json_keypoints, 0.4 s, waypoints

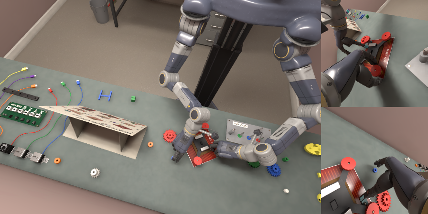R 539 -81 47, 0 0 -100, 96 -30 0, 96, tips 15 -11 124, 24 104 125, 6 104 125, -10 40 66, -21 39 59. L 478 104 47, 0 -1 -100, 12 99 -1, 54, tips 14 -12 124, 24 -81 126, 6 -81 126, -10 -41 62, -22 -39 58. Base. Camera 789 -143 921, -45 -12 -88, -32 95 3
{"right": {"points": [539.3, -81.0, 166.8, 484.0, -63.4, 46.8, 594.8, -97.8, 46.8], "thumb": [15.0, -10.6, 123.5], "index": [23.6, 104.4, 124.8], "middle": [6.5, 103.8, 125.5], "ring": [-9.7, 39.9, 65.6], "little": [-21.3, 38.7, 59.5]}, "left": {"points": [478.5, 104.4, 167.0, 482.4, 140.2, 46.7, 473.7, 66.9, 47.3], "thumb": [13.9, -12.3, 124.2], "index": [23.8, -80.8, 125.7], "middle": [6.5, -81.4, 125.6], "ring": [-9.6, -41.0, 62.5], "little": [-21.8, -39.3, 57.9]}, "base": [0.0, 0.0, 0.000]}

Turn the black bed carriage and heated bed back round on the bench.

{"right": {"points": [536.1, -77.7, 190.2, 480.3, -61.6, 70.2, 591.9, -93.2, 70.2], "thumb": [15.1, -10.6, 123.7], "index": [23.5, 104.4, 124.8], "middle": [6.4, 104.0, 125.4], "ring": [-9.7, 39.9, 65.7], "little": [-20.8, 38.7, 59.2]}, "left": {"points": [479.0, 104.2, 176.6, 482.9, 139.6, 56.3, 474.3, 67.0, 56.9], "thumb": [14.3, -13.0, 124.9], "index": [23.7, -80.6, 125.7], "middle": [6.7, -81.7, 125.6], "ring": [-9.5, -40.8, 65.8], "little": [-20.9, -38.9, 59.6]}, "base": [0.0, -0.1, 0.000]}
